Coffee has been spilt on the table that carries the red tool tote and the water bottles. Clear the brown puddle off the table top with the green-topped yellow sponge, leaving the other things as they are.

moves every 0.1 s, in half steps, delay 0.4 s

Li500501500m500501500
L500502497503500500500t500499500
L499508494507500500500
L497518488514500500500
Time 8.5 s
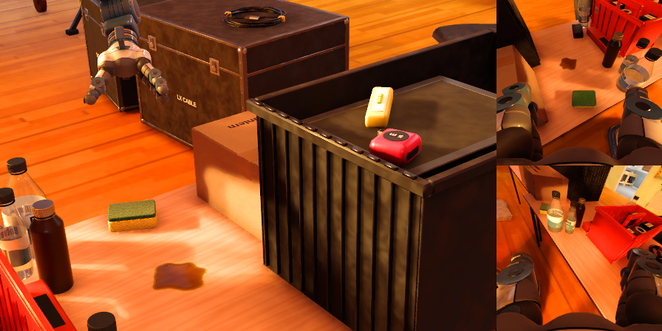C525 R298639559592537489496482402115t500428616i515570617m485570617e222550588 L434636625512553416401497484115t500572616i515429617m485429617e401534666

L496528482523500499500
L493540478527500500500
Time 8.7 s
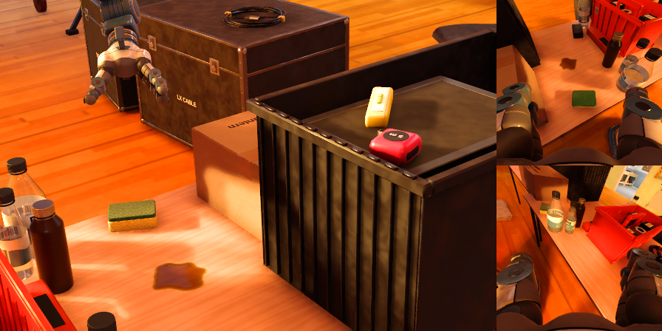C525 R298639559592537489496482402115t500428616i515570617m485570617e222550588 L434636625512554416401498484115t500572616i515430617m485430617e401534666

L491552474530500499500
L493560473533500499500
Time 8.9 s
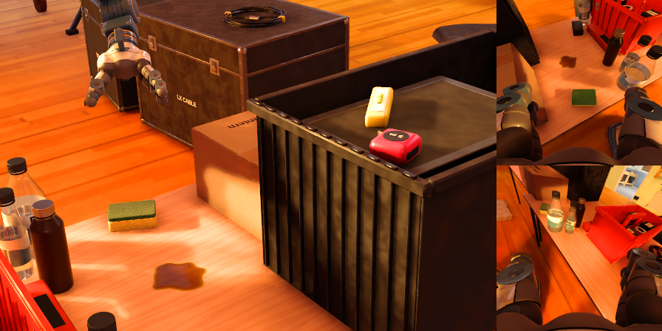C525 R298639559592537489496482402115t500428616i515570617m485570617e222550588 L434637625512555418401498484115t500571616i515430617m485430617e400534665

L494562474534500500500
L494564474534500500500
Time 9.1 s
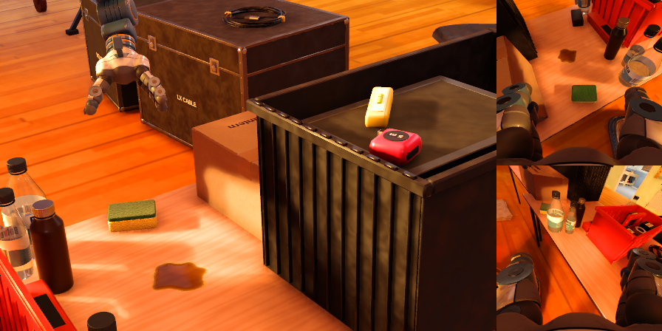C525 R298639559592537489496482402115t500428616i515570617m485570617e222550588 L433640623512562422401500484115t500571616i515430617m485430617e400534664

L494566474534500500500
L496566475533500499500
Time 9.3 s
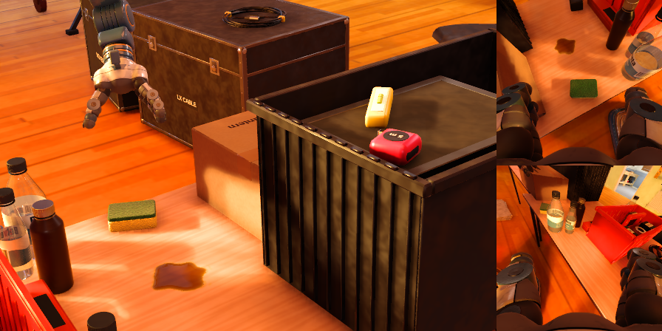C525 R298639559592537489496482402115t500428616i515570617m485570617e222550588 L432647619513572432401502484115t500571616i515430617m485430617e400534661

L496562478532502500500
L498552482526502501500
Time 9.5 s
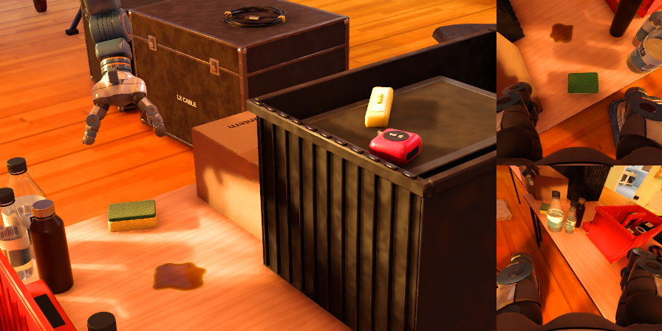C525 R298639559592537489496482402115t500428616i515570617m485570617e222550588 L432654616513580442401504484115t500571616i515430617m485430617e402536657

L500538486520500500500
L500522493513500499500
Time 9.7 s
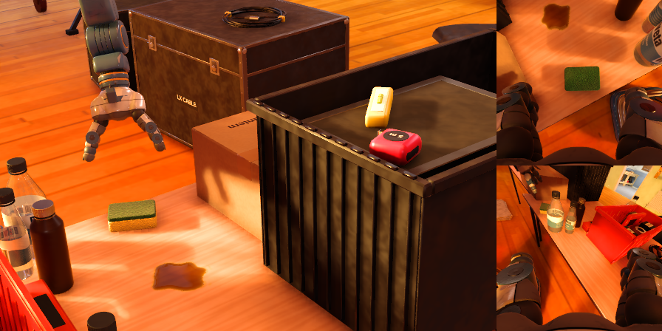C525 R298639559592537489496482402115t500428616i515570617m485570617e222550588 L431661613513587452401506485115t500571616i515430617m485430617e404539651

L500508497
L503502500
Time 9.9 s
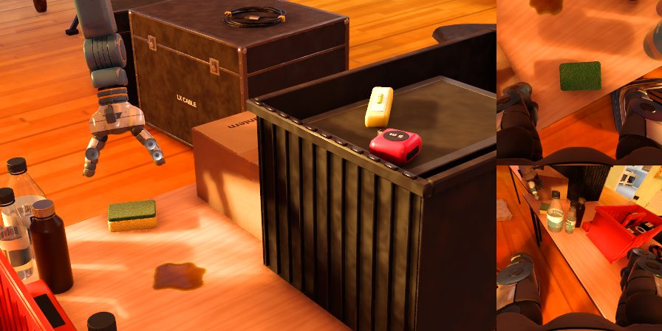C525 R298639559592537489496482402115t500428616i515570617m485570617e222550588 L431668611512592462401508487115t500571616i515430617m485430617e405543645

hold
L500500500
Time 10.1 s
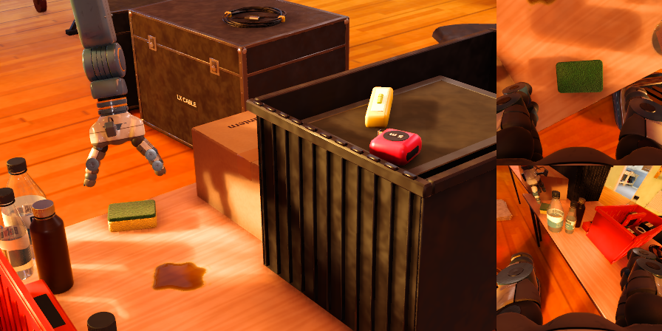C525 R298639559592537489496482402115t500428616i515570617m485570617e222550588 L431671610512594467401508487115t500571616i515430617m485430617e406546639

hold
hold
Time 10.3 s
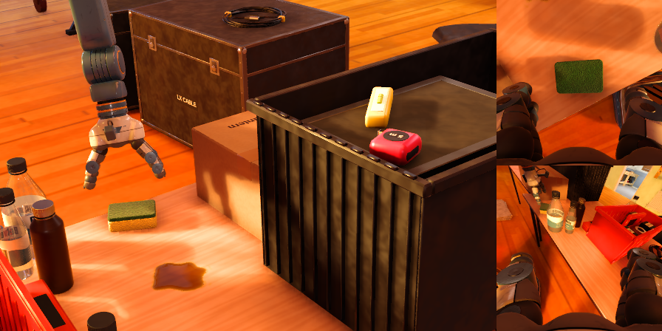C525 R298639559592537489496482402115t500428616i515570617m485570617e222550588 L431672609512594470401509488115t500571616i515430617m485430617e406547638

L501506498
L503520495
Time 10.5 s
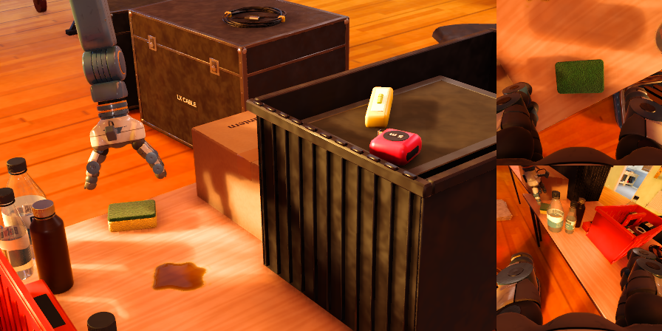C525 R298639559592537489496482402115t500428616i515570617m485570617e222550588 L431673609512594469401509488115t500571616i515430617m485430617e406547638

L505534489t500494500i500506500m500506500
L506544485t500488500i500512500m500512500
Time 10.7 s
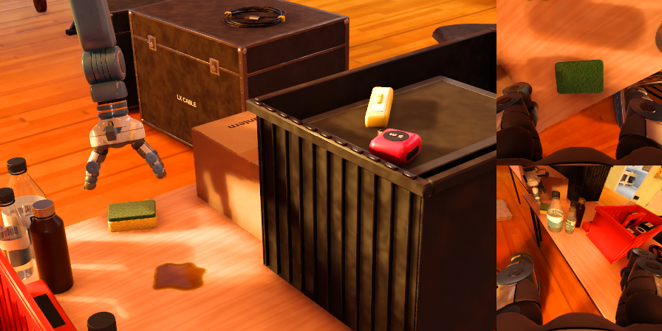C525 R298639559592537489496482402115t500428616i515570617m485570617e222550588 L431673609512594469401509488115t500571616i515430617m485430617e406547638

L506546485t500488500i500511500m500511500
L506544485t500498500i500499500m500499500
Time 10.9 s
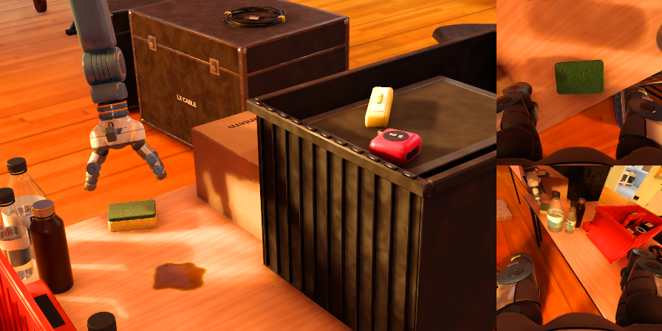C525 R298639559592537489496482402115t500428616i515570617m485570617e222550588 L431674609512594469401509488115t500571616i515430617m485430617e406548637

L505538489t500496500i500503500m500503500
L504530491
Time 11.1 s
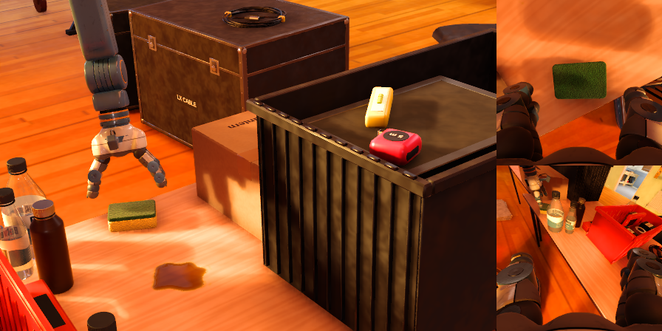C525 R298639559592537489496482402115t500428616i515570617m485570617e222550588 L432678607512594469401509488111t500568616i515434618m485434618e407551634

L503518495i500503500m500503500
Lt500494501i500505501m500505501
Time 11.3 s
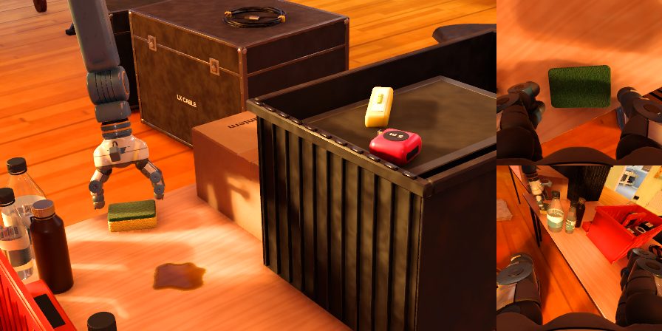C525 R298639559592537489496482402115t500428616i515570617m485570617e222550588 L432683606512594470401509488096t500560616i515441618m485441618e408556630

L500500500t500501500i500499500m500499500
L500500500t500497500i500502500m500502500
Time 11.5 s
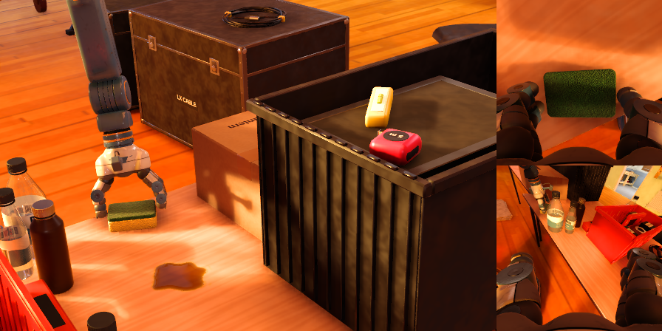C525 R298639559592537489496482402115t500428616i515570617m485570617e222550588 L433687604512594469401509488097t500560616i515440618m485440618e409560627

Lt500494500i500504500m500504500
Lt500491500i500507500m500506500
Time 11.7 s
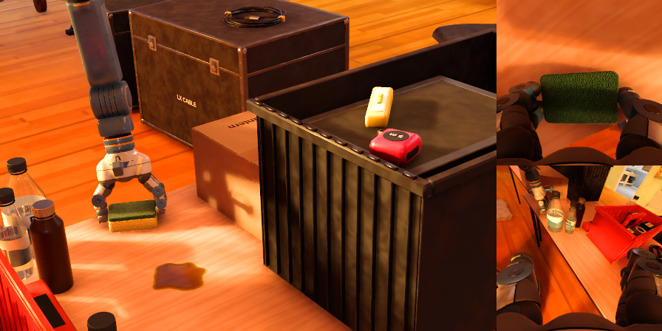C525 R298639559592537489496482402115t500428616i515570617m485570617e222550588 L433689604512594469401509488093t500558616i515442618m485442618e409562626

Lt500491500i500507500m500507500
hold
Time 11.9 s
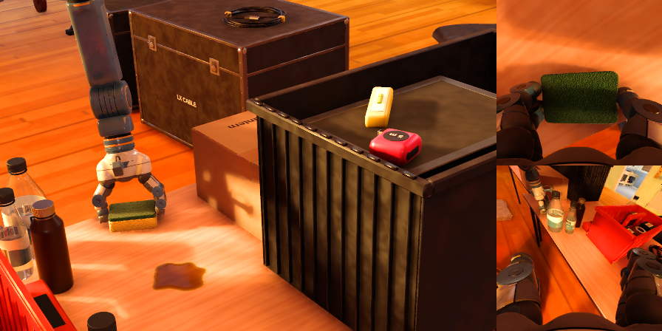C525 R298639559592537489496482402115t500428616i515570617m485570617e222550588 L433689604512594469401509488092t500557616i515443618m485443618e409562625

Lt500496500m500504500
Lm500504500
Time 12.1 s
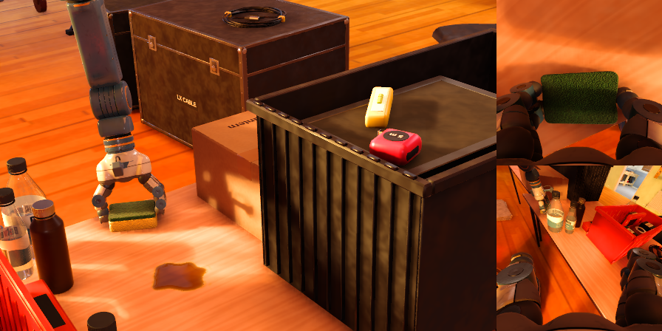C525 R298639559592537489496482402115t500428616i515570617m485570617e222550588 L433689604512594469401509488088t500555616i515444618m485445618e409562625

L501492498t500498500i500502500m500503500e503494510
L503480495t500499500i500501500m500502500e502482518
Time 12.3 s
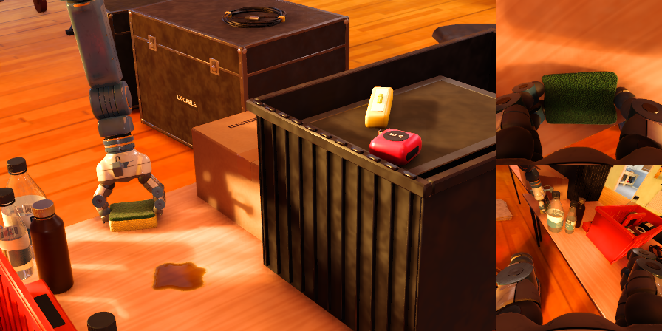C525 R298639559592537489496482402115t500428616i515570617m485570617e222550588 L433689604512594469401509488082t500551616i515447618m485447618e409562625

L509474487502496501500e501478523
L513474478502494501500m500501500e500482520
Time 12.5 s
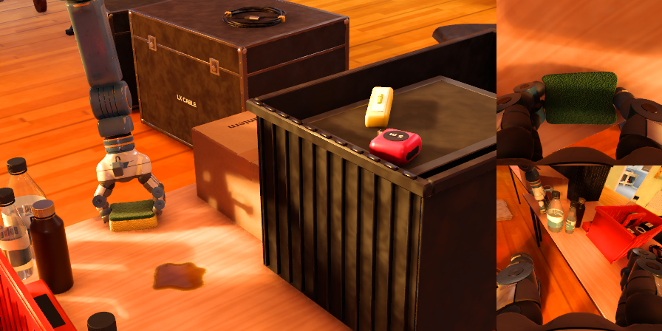C525 R298639559592537489496482402115t500428616i515570617m485570617e222550588 L433689604512594469401509488080t500551616i515448618m485447618e409562625

L522482466500486500500t500499500e500492510
L528492454500476500500e501506496
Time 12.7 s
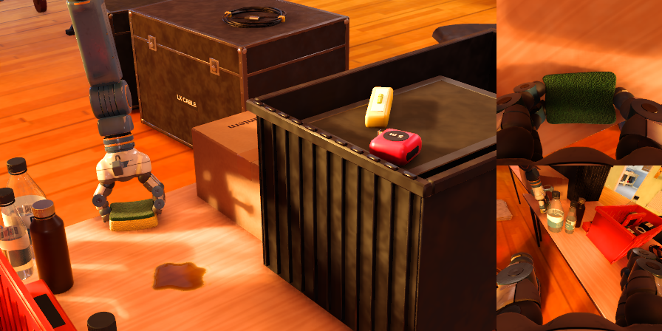C525 R298639559592537489496482402115t500428616i515570617m485570617e222550588 L433688603512594469401509488080t500551616i515448618m485448618e410562626

L533500443500470500500t500499500e502518484
L537504438500470500500
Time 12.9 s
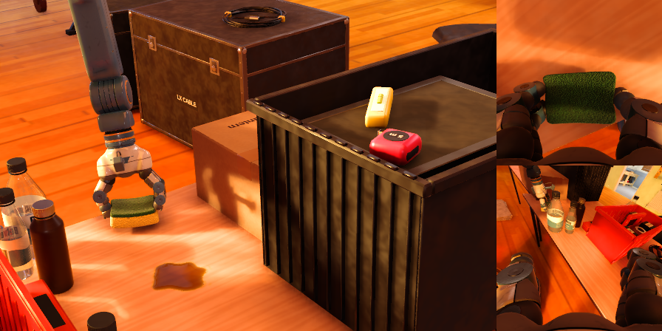C525 R298639559592537489496482402115t500428616i515570617m485570617e222550588 L434686602512595470401508487081t500551616i515448618m485448618e410559628

L538504436500470500500t500499500i500500499m500501500
L539504435498468499500
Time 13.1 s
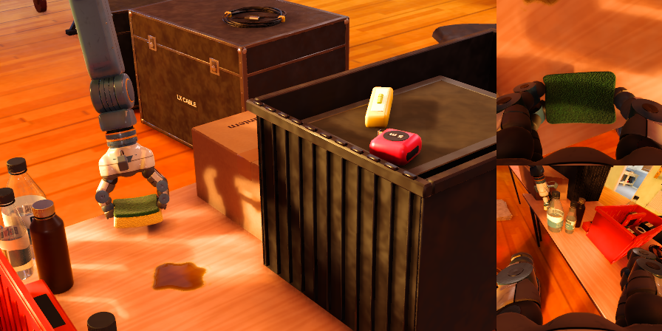C525 R298639559592537489496482402115t500428616i515570617m485570617e222550588 L437683598514595471402508480081t500552616i515448618m485447618e410558630

L537504438500470497500t500499500e494532467
L532502444501474498500e493530468
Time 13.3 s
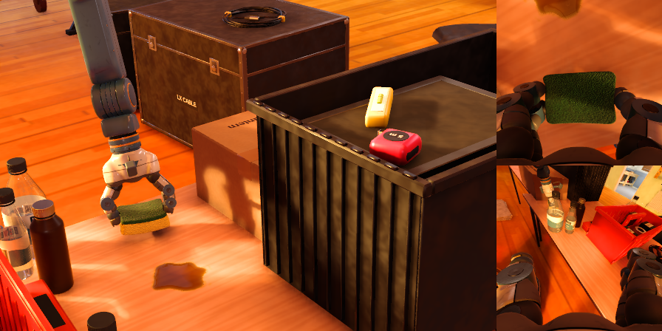C525 R298639559592537489496482402115t500428616i515570617m485570617e222550588 L440683593517595472405508471082t500552616i515448618m485447618e410560628

L527502455500478500500e496528475
L519502470500486500500i500501501e496520482
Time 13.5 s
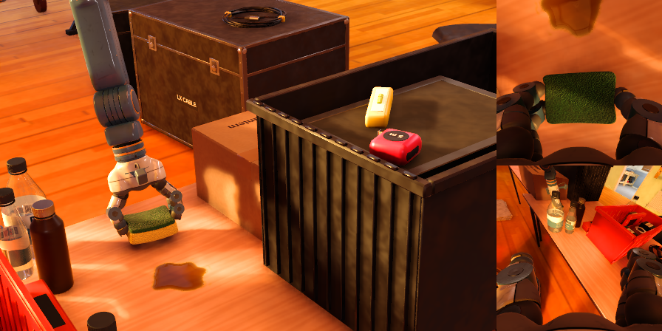C525 R298639559592537489496482402115t500428616i515570617m485570617e222550588 L444684586519595475408508461082t500552616i515448618m485447618e411564627

L510500483498492499500e497510490
Le498502496
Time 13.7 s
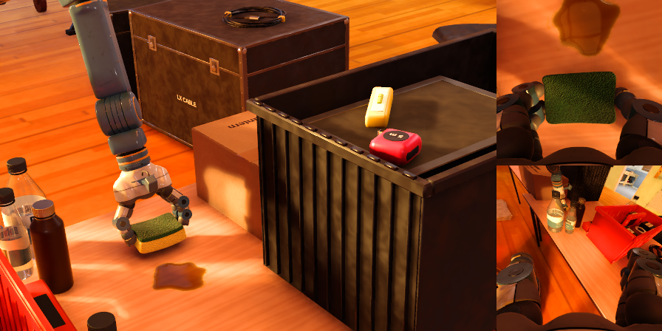C525 R298639559592537489496482402115t500428616i515570617m485570617e222550588 L448685579523595477414509450083t500552616i515447617m485447618e411567624

hold
hold
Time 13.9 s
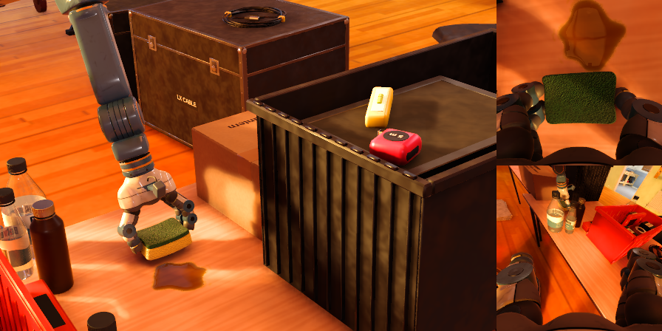C525 R298639559592537489496482402115t500428616i515570617m485570617e222550588 L451685573525595480419509441083t500553616i515447617m485447618e411571621

L503510495
L507522490i500501500
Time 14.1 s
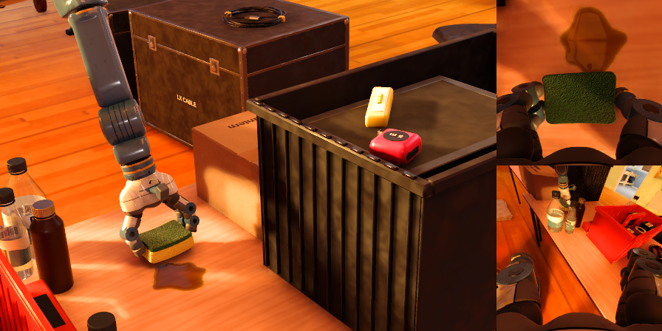C525 R298639559592537489496482402115t500428616i515570617m485570617e222550588 L452685571526595480421509440083t500553616i515447617m485447618e410572620

L514524483
L520518475
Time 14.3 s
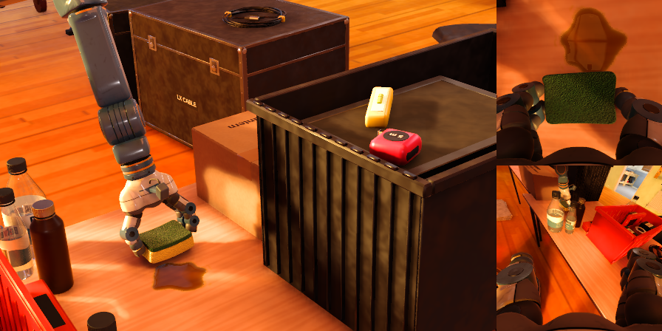C525 R298639559592537489496482402115t500428616i515570617m485570617e222550588 L452685571526595480421509440083t500553616i515447618m485447618e410572620

L526508464
L531502456
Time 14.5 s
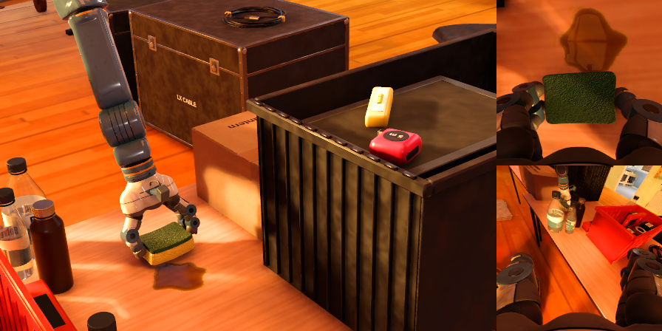C525 R298639559592537489496482402115t500428616i515570617m485570617e222550588 L452687570526594480421509440083t500553616i515447618m485447618e410573620

L535502454
L535502451
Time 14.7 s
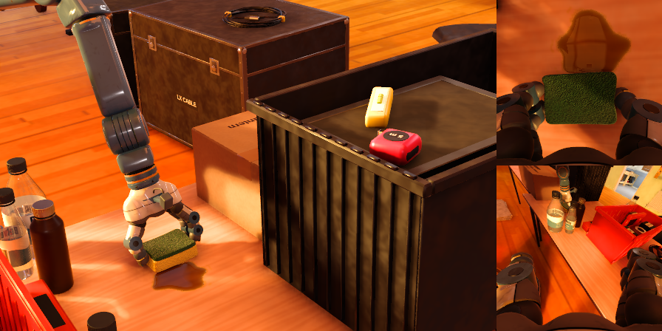C525 R298639559592537489496482402115t500428616i515570617m485570617e222550588 L454689569526594480421509440083t500553616i515447618m485447618e411577619

L535500451
L534500453
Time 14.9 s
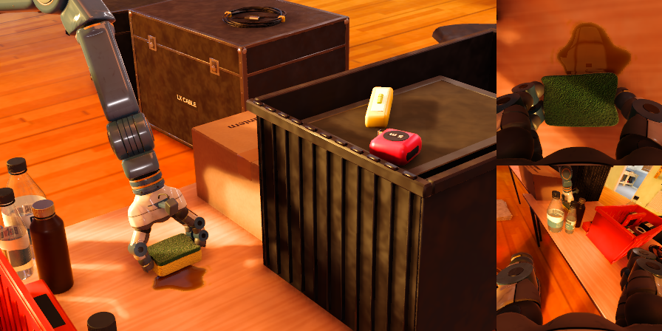C525 R298639559592537489496482402115t500428616i515570617m485570617e222550588 L456689565526595480421509440084t500553616i515447618m484446617e412581619

L526502457
L513502460
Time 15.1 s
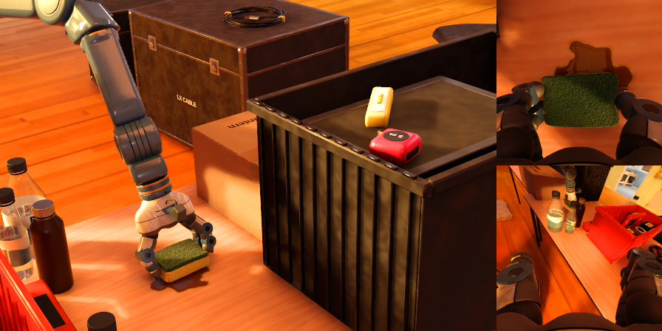C525 R298639559592537489496482402115t500428616i515570617m485570617e222550588 L461690559526595480421509440084t500553616i515447618m484446617e413587619

L496500465
L479500470
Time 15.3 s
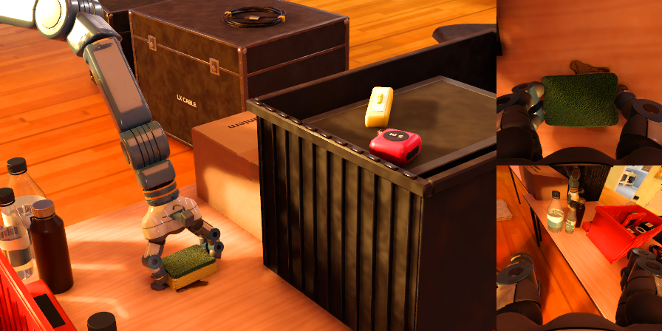C525 R298639559592537489496482402115t500428616i515570617m485570617e222550588 L465690553525595480421509440084t500553616i515447618m484446617e413594617

L471500475
L471500482
